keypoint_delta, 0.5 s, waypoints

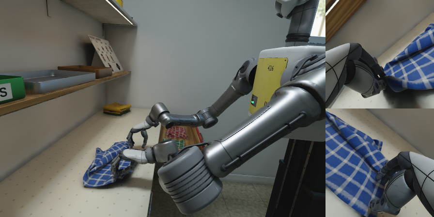R -108 466 908, -1 100 0, -99 -1 11, 46, tips 14 20 134, 25 82 136, 6 82 135, -12 82 131. L -151 460 650, -51 86 -4, 86 51 -7, 0, tips 18 -44 133, 24 -59 135, 6 -60 134, -11 -56 131. Base. Camera 1313, 2 26 97, 100 -7 0

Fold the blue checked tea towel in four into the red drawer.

R513501499495500499504500499t500500500i500499500 L500500500500500500500500500t500494498i499504498m500501499r500499500 B500500500
